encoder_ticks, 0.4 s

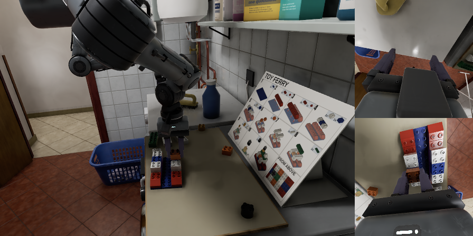R joints 38 56 -83 112 -62 -38 54, 279 -256 75, 0 1 -100, -99 16 0, 30. L joints -24 0 2 124 2 -100 -4, 294 260 137, 0 0 -100, 0 -100 0, 94. Torso joints 642. Base. Camera 205 -878 474, 13 91 -40, 98 -17 -7
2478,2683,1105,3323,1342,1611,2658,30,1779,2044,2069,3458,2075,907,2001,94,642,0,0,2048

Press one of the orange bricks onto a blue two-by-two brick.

2470,2676,1102,3306,1360,1607,2641,0,1779,2044,2070,3459,2075,905,1999,94,642,0,0,2048
